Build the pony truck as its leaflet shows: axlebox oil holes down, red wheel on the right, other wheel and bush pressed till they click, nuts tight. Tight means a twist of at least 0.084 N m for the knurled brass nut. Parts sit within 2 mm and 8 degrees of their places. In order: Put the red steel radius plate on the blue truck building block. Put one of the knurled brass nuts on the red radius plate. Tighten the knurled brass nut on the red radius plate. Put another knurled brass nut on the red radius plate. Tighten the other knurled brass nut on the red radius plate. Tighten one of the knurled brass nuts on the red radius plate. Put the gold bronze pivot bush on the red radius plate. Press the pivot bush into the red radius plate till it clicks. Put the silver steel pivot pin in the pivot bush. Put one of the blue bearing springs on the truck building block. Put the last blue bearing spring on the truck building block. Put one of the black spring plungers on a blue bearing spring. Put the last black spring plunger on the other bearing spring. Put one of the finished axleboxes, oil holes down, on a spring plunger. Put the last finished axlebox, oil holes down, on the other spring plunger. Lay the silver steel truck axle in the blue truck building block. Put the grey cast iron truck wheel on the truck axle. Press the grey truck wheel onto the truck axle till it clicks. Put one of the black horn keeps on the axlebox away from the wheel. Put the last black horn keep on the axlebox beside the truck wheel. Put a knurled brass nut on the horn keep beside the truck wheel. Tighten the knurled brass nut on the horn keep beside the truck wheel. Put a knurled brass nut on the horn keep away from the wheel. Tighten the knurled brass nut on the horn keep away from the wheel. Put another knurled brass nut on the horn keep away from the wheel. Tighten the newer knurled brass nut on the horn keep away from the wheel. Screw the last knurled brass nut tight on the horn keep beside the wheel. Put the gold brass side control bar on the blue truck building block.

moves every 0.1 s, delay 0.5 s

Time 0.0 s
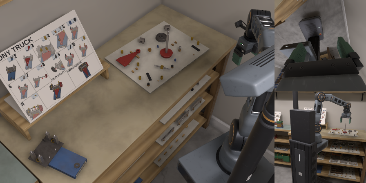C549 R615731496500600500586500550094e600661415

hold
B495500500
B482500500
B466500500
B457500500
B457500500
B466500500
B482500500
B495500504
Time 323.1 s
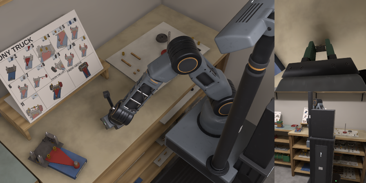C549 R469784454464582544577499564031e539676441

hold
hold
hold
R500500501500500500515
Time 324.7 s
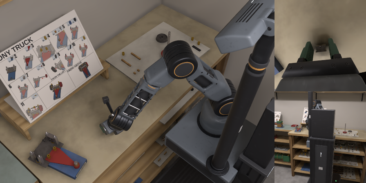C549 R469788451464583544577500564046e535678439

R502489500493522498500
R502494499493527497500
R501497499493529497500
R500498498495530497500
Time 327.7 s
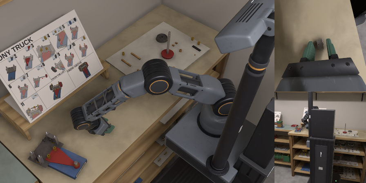C549 R470787449545581538564500423036e517700439

R500500500500500500464
hold
hold
hold
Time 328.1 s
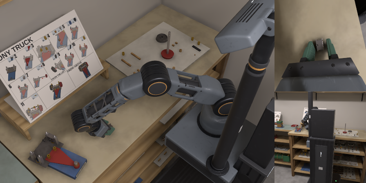C549 R470790449545581538564500423036e516701439

hold
hold
hold
hold
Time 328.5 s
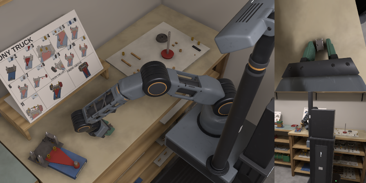C549 R470791449545581538564500423031e516702439

R500497500499500500500
R499495499498499500500
R497492497493497500500
R496490495486495500500
R494490493480493501500
R493492491475491502500
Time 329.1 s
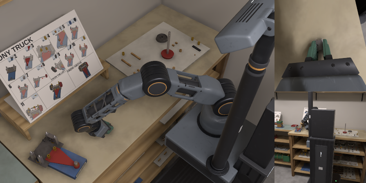C549 R470791449545581538564500423017e516702439

R491494490473490503500
R491495490473489504500
R491495490473488505500
R491495489473488506500
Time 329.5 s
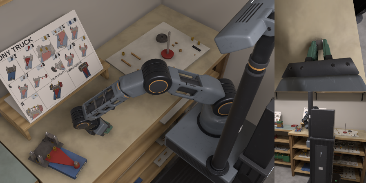C549 R469788448544585531567492426017e518699441

R490495489473489507500
R490495489474489508500
R490496489474489509500
R490498490474489510500
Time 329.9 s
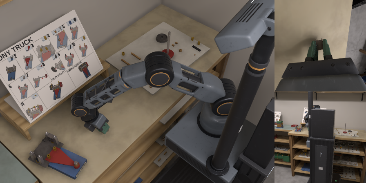C549 R465785444537593503577471444017e519695445

R491499490475489512500
R491500490475490513500
R492502490475491514500
R492504491476492514500
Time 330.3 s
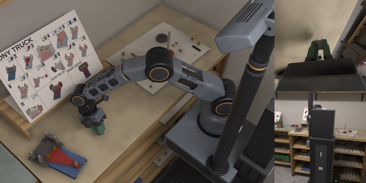C549 R461783439530592473588463471017e520695450

R494506493479493514500
R495508495482494513500
R497509497487496509500
R499509499493498505500
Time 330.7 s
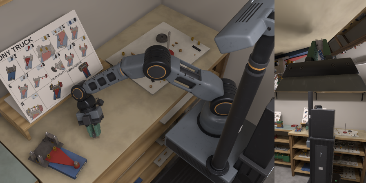C549 R457782435522581445596473498017e518697455

R500508499497499502500
R500509499
R500507500
R500504500
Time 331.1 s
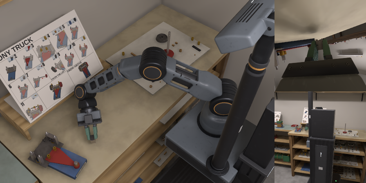C549 R454785432514564425599495514017e515703459

hold
hold
R501501500500500500515
hold
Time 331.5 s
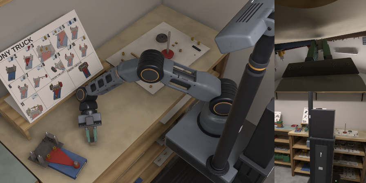C549 R454789431513560421599501516017e514707460

hold
R500501500
hold
hold
hold
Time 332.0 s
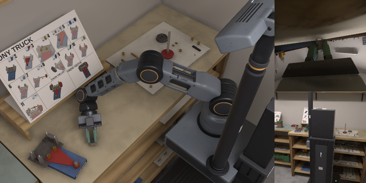C549 R454790431513559421599501516017e513708460

hold
R500496500
R500491500
R500483500501500500500
R500477500502500500500
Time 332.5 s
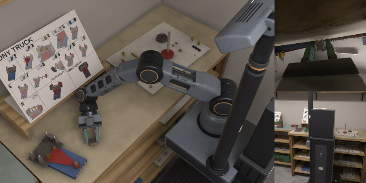C549 R454790431513559421599501516032e513708460

R500477500507500501500
R500483500513500502504
R500491499520500504500
R500498499525500505500
R500502499527500504500
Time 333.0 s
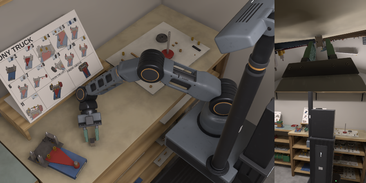C549 R454786431513560421599500516032e514705460

R500503500528500504500
R500503500528500505500
R500503500528500505500
R500502500528500505500
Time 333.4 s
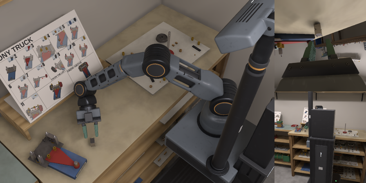C549 R454779431511573433599501516036e519696456

R500502501528500505500
R500502501528500505500
R500502501528500505500
R500502500528500504500
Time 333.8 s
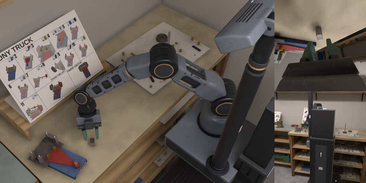C549 R454780431505594467599500516036e524689448

R500501500527500504500
R500501500525500504500
R500502500523500504500
R500502500517500503500
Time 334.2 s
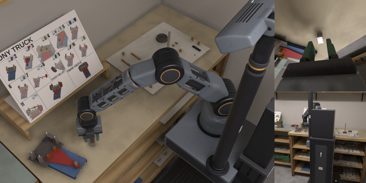C549 R454781431498600506599501516036e526687439

R500502500510500502500
hold
hold
R500500500501500500500
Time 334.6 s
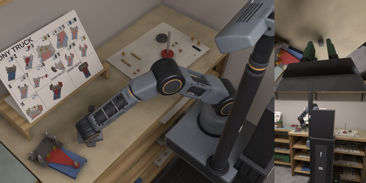C549 R453782431493590543599500517036e526691430

hold
hold
hold
R501503501499501500500
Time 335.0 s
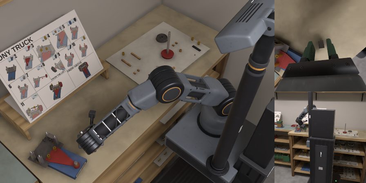C549 R453782431490581558599500517036e524694426

R501507501499503500500
R501512502500505500500
R501514502500505500500
R501514501500503500500
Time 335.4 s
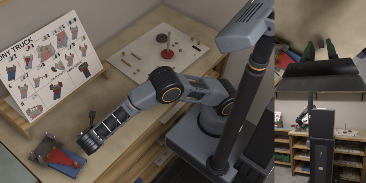C549 R453782431490580558599500517036e524694426

R501512501
R500509500
R500505500
R500502500
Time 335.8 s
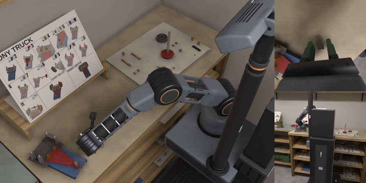C549 R454786431493581559599500512036e523696426

hold
R500500500500500500464
hold
hold
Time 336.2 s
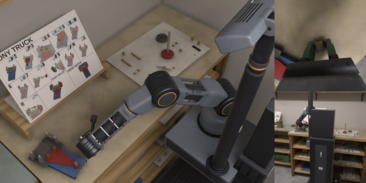C549 R454790432494581559599500510036e521699425

hold
hold
hold
hold
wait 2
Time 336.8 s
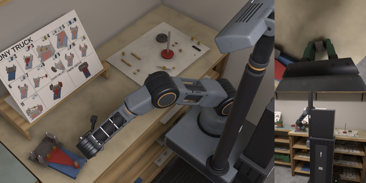C549 R454791432494581559599500510030e521700425

hold
R500497500
R499493500500499499500
R497488499500494497500
R495486498500489495500
R492486496501483492500
R490488495502478490500
